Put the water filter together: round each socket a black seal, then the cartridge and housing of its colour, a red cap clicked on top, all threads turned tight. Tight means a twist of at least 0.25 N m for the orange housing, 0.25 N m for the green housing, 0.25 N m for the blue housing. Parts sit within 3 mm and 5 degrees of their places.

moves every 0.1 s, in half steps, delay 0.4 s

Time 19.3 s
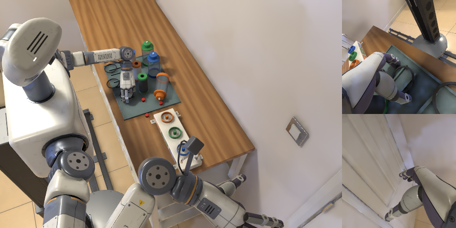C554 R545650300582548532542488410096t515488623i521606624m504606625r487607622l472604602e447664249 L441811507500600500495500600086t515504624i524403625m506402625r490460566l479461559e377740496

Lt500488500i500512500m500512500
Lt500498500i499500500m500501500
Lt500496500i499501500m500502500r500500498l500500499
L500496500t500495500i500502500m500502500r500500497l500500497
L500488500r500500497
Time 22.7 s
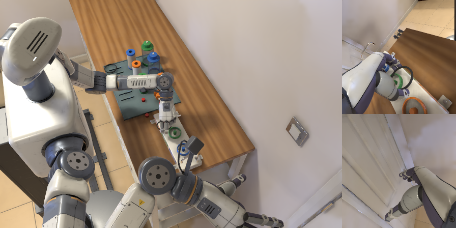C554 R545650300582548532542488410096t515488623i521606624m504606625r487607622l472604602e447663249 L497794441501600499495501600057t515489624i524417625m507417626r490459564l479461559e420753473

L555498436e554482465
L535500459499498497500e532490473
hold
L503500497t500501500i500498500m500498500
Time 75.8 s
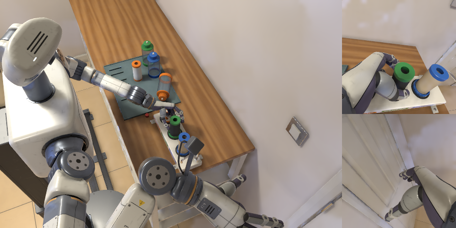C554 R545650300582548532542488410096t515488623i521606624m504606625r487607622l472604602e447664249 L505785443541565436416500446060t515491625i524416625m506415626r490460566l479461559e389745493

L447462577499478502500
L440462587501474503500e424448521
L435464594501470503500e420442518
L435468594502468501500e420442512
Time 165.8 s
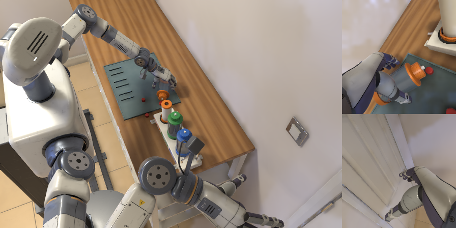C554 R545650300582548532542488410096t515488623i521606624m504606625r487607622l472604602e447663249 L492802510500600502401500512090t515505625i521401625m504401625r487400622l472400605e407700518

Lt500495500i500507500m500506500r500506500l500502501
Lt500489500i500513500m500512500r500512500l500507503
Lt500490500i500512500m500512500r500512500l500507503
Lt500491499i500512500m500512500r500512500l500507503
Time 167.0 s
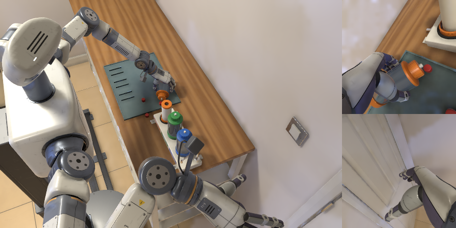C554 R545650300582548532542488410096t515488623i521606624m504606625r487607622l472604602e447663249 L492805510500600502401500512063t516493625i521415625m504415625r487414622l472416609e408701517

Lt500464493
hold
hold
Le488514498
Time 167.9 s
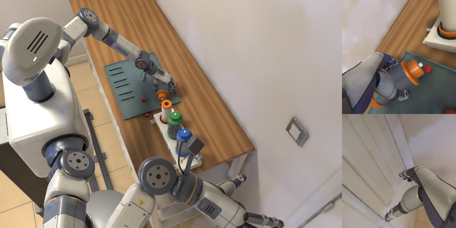C554 R545650300582548532542488410096t515488623i521606624m504606625r487607622l472604602e447663249 L492805510500600502401500512062t517493625i521416625m504415625r488415622l472418609e406704517

Le476534490
Le478534489
Le479534487
Le482536486
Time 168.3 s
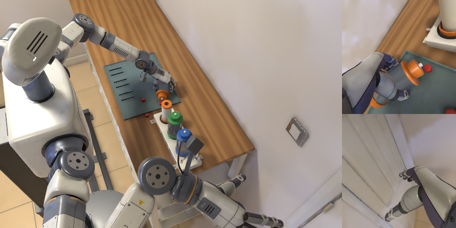C554 R545650300582548532542488410096t515488623i521606624m504606625r487607622l472604602e447663249 L492805510500600502401500512062t516493625i521416625m504415625r488415622l472418609e401710516

Le480534485
Le480538483
Le483540480
Le484540478
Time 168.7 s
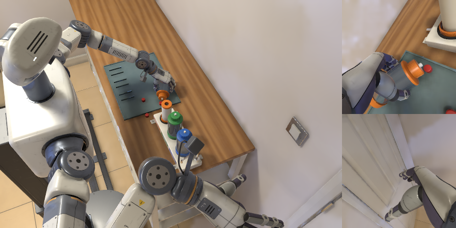C554 R545650300582548532542488410096t515488623i521606624m504606625r487607622l472604602e447663249 L492805510500600502401500512062t516493625i521416625m504415625r488415622l472418609e397717513

Lt497463493i500521497m501511498l500504501e486538479
hold
hold
Ll501503500
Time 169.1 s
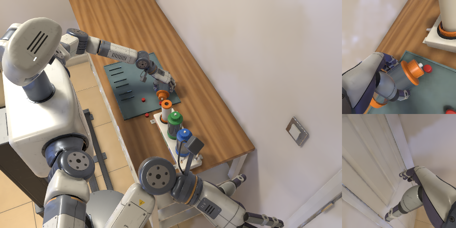C554 R545650300582548532542488410096t515488623i521606624m504606625r487607622l472604602e447663249 L492805510500600502401500512062t516493625i521416625m504415625r488415622l472418609e393725509

hold
hold
L500496500
L501478498
L499456496496500501500
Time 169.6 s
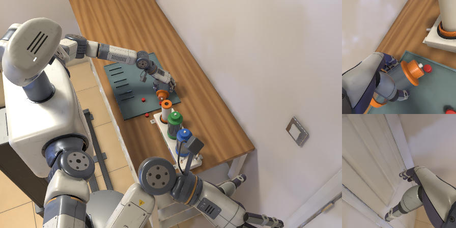C554 R545650300582548532542488410096t515488623i521606624m504606625r487607622l472604602e447664249 L492805510500600502401500512062t515493625i521416625m504415625r488415622l473417609e392727508

L502442488483500501500
L502440480470498503500
L504440474463498505500t500463493i499520498l500504501
L504440474461498504500
L505440472459498503500
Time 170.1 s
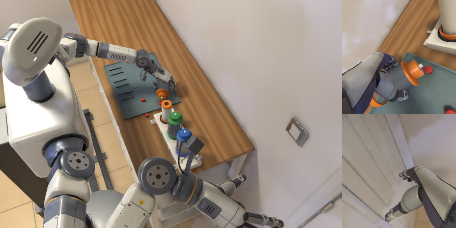C554 R545650300582548532542488410096t515488623i521606624m504606625r487607622l472604602e447664249 L492800510500600500401500512062t515493625i521416625m504415625r488415622l473417609e391725509

L503442472459498503500
L504442470459498503500l500502500
L503442472461498504500
L505442472461498504500
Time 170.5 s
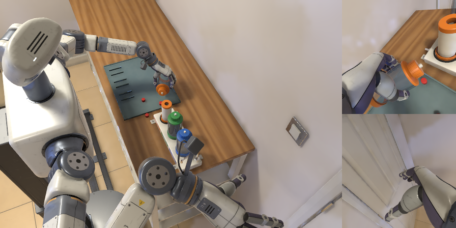C554 R545650300582548532542488410096t515488623i521606624m504606625r487607622l472604602e447664249 L493788504498597475401501511062t515493625i521416625m504415625r488415622l472417609e391723510

L505444472461498504500t501463493r500505499l500504501
L504444470459498503500
L504446470459498503500
L503444472461498504500l501502500
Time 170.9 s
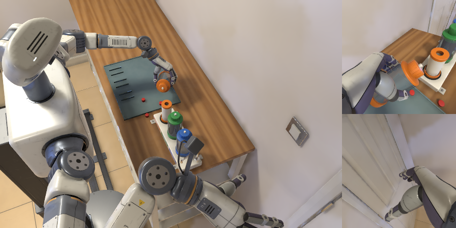C554 R545650300582548532542488410096t515488623i521606624m504606625r487607622l472604602e447664249 L494776497496587450400501509062t515493625i521416625m504415625r488414622l472417609e393723510

L504446470461498504500
L504446470461498504500
L502446469459500503500
L504444470459500503500
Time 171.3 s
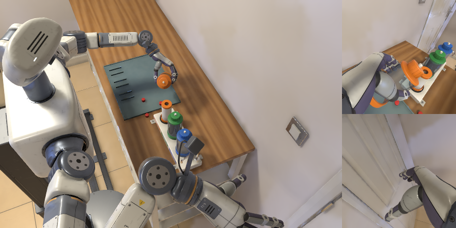C554 R545650300582548532542488410096t515488623i521606624m504606625r487607622l472604602e447664249 L494764489495567426400501507062t515493625i521416625m504415625r487415621l472417609e394724510

L504448468459498503500
L503462459461498504500
L504480449461498504500e497526482
L505500441461498502500e501536473
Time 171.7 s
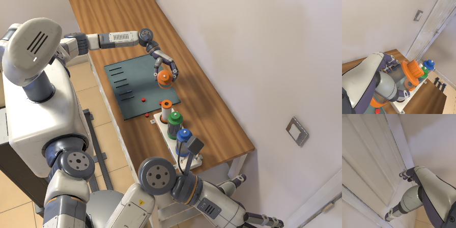C554 R545650300582548532542488410096t515488623i521606624m504606625r487607622l472604602e447664249 L495753484495548412400500506062t515493625i521416625m504415625r487415621l472417609e395726508

L505514439460498501500e501544465
L505524447466498501500
L505526460472498501500
L501518477485498501500
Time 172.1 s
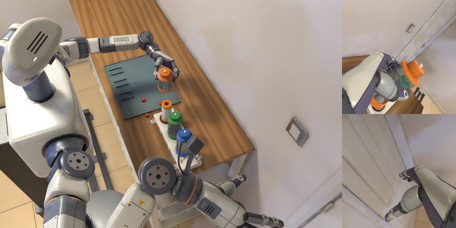C554 R545650300582548532542488410096t515488623i521606624m504606625r487607622l472604602e447663249 L496746473495520402400500505062t515493625i521416625m504415625r487415621l472417609e395731505

hold
L500500500500500500500
hold
L500500500
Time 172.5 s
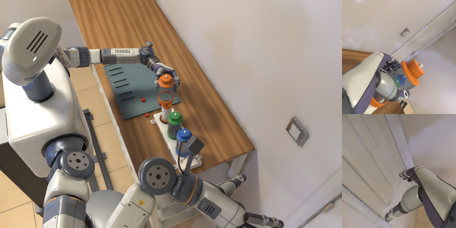C554 R545650300582548532542488410096t515488623i521606624m504606625r487607622l472604602e447663249 L497749465496501400400500504062t515493625i521416625m504415625r487415621l472417609e395739498

L500510500
L501528498501500498500
L503552499499500496500
L503574499
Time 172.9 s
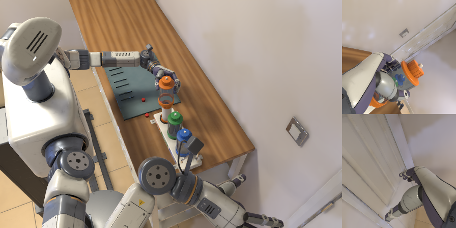C554 R545650300582548532542488410096t515488623i521606624m504606625r487607622l472604602e447663249 L497750465496500400400500504062t515493625i521416625m504415625r487415621l472417609e395739498

L500586500
L500588500
L500580500
L501566498e529512482
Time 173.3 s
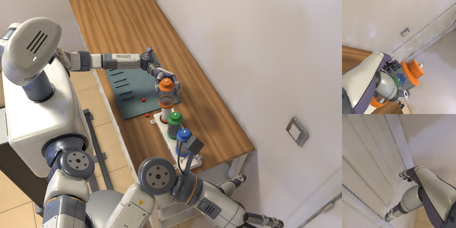C554 R545650300582548532542488410096t515488623i521606624m504606625r487607622l472604602e447663249 L497759465496500400400502504062t515493625i521416625m504415625r487415621l472417609e398743494

L499550497
L500536500
L500526500
L500524500
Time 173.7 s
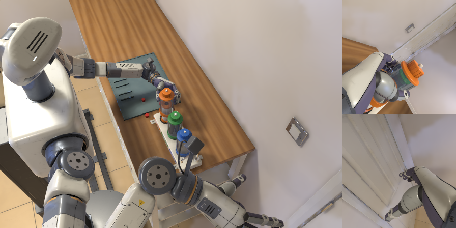C554 R545650300582548532542488410096t515488623i521606624m504606625r487607622l472604602e447663249 L497773465496500400400502504062t515493625i521416625m504415625r487415621l472417609e404747489

L500518500
L500510500i500520497r500505500l499503500
L500502500
hold
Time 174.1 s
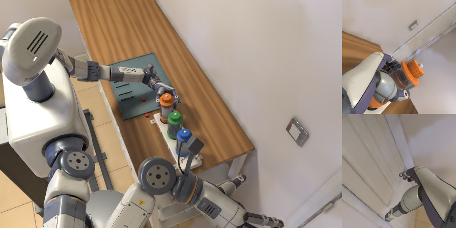C554 R545650300582548532542488410096t515488623i521606624m504606625r487607622l472604602e447663249 L497780464496500400400502504062t515493625i521416625m504415625r487415621l472417609e407748487

Ll500504501
Lt500472497i500515499m500508499r500504500l500503500
Lt500490500i500505500m500503500r500501500l500501500
Lt500501500i500499500m500499500r500499500l500499500
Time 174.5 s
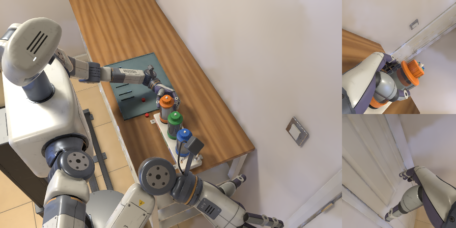C554 R545650300582548532542488410096t515488623i521606624m504606625r487607622l472604602e447663249 L497782464496500400400502504063t516494625i521416625m504415625r487415621l472417609e408748486

Lt500503500i500497500m500497500r500497500l500496500
Lt499504500i500495500m500495500r500495500l499495500
Lt499510500i500488500m500488500r500489500l500486497
Lt499507500i500491500m500491500r500491500l500489497
Lr500495500l501494498
L500500500t500499500
hold
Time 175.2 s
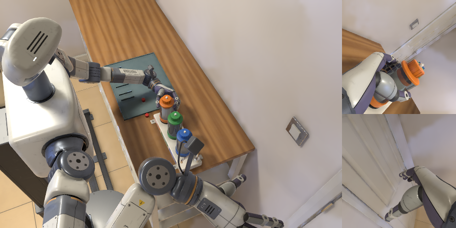C554 R545650300582548532542488410096t515488623i521606624m504606625r487607622l472604602e447663249 L497782464496500400400502504077t515500625i521408626m504408626r487408622l471409608e408748486

hold
L502500520
L501500540
L503500556
L502502558
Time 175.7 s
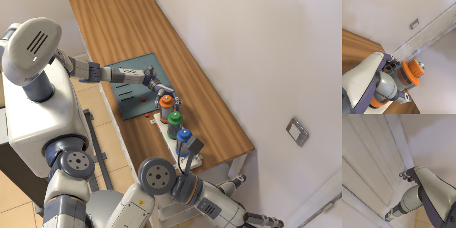C554 R545650300582548532542488410096t515488623i521606624m504606625r487607622l472604602e447663249 L497782465496500400400502504084t515503625i521403625m504403625r487403622l472403606e408748486

L503500554
L501498547
L501500528
hold
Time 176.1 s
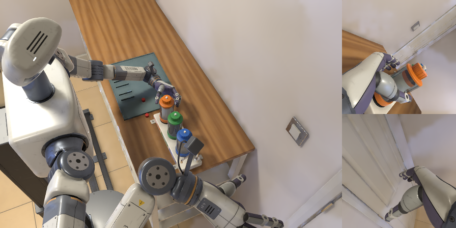C554 R545650300582548532542488410096t515488623i521606624m504606625r487607622l472604602e447663249 L497782475497500400400502503084t515503625i521403625m504403625r487403622l472403606e414746488

L500500500
hold
hold
hold
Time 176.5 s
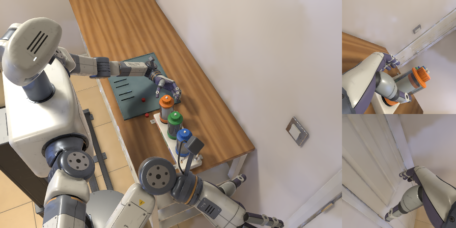C554 R545650300582548532542488410096t515488623i521606624m504606625r487607622l472604602e447663249 L498782480496500400400502504084t515503625i521403625m504403625r487403622l472403606e421743488

Lt500502500i500498500m500499500r500508500l500501501
Lt500506499i501494500m501495500r501534492l502520504
Lt500508499i502493499m502492500r502552469l506548493
Lt500507499i502494499m502492500r503543452l507555467
Lt500504499r502520460l504533452
